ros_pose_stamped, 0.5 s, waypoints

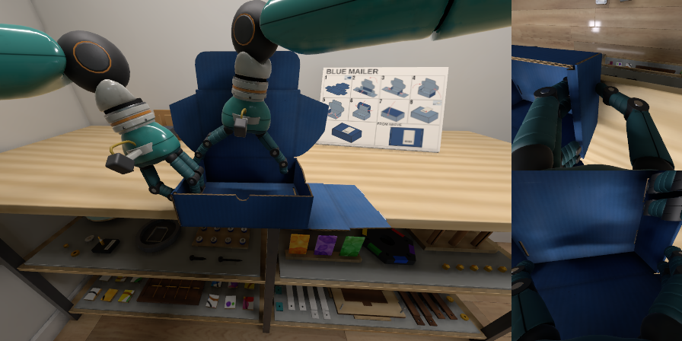R 532 33 65, 7 14 -99, 3 99 14, 126, tips 0 -95 131, 12 95 133, -12 93 134. L 464 139 33, -1 -31 -95, 4 95 -31, 6, tips 0 6 144, 12 -17 146, -12 -17 145. Base. Head 0 30. Camera 199 0 247, 87 0 -50, 0 -100 0
right_pose: {position: {x: 0.5322, y: 0.0325, z: 0.0646}, orientation: {x: 0.018, y: 0.997, z: 0.072, w: 0.034}}
right_gripper: {position: 0.1261}
right_thumb: {thumb_x: 0.0000, thumb_y: -0.0953, thumb_z: 0.1315}
right_index: {index_x: 0.0115, index_y: 0.0948, index_z: 0.1331}
right_middle: {middle_x: -0.0115, middle_y: 0.0927, middle_z: 0.1341}
left_pose: {position: {x: 0.4640, y: 0.1389, z: 0.0332}, orientation: {x: -0.019, y: -0.987, z: 0.158, w: 0.003}}
left_gripper: {position: 0.0059}
left_thumb: {thumb_x: 0.0000, thumb_y: 0.0059, thumb_z: 0.1444}
left_index: {index_x: 0.0115, index_y: -0.0170, index_z: 0.1459}
left_middle: {middle_x: -0.0115, middle_y: -0.0172, middle_z: 0.1454}
base: {forward: 0.0000, left: 0.0000, turn_left: 0.000}
head: {pan: -0.002, tilt: 0.519}

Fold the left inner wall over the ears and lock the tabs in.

right_pose: {position: {x: 0.5314, y: 0.0269, z: 0.0348}, orientation: {x: 0.018, y: 0.997, z: 0.072, w: 0.034}}
right_thumb: {thumb_x: 0.0000, thumb_y: -0.0957, thumb_z: 0.1309}
right_index: {index_x: 0.0115, index_y: 0.0932, index_z: 0.1338}
right_middle: {middle_x: -0.0115, middle_y: 0.0948, middle_z: 0.1331}
left_pose: {position: {x: 0.4641, y: 0.1388, z: 0.0333}, orientation: {x: -0.019, y: -0.987, z: 0.158, w: 0.002}}
left_gripper: {position: 0.0000}
left_thumb: {thumb_x: 0.0000, thumb_y: 0.0033, thumb_z: 0.1435}
left_index: {index_x: 0.0115, index_y: -0.0109, index_z: 0.1437}
left_middle: {middle_x: -0.0115, middle_y: -0.0124, middle_z: 0.1435}
base: {forward: -0.0003, left: -0.0002, turn_left: 0.000}
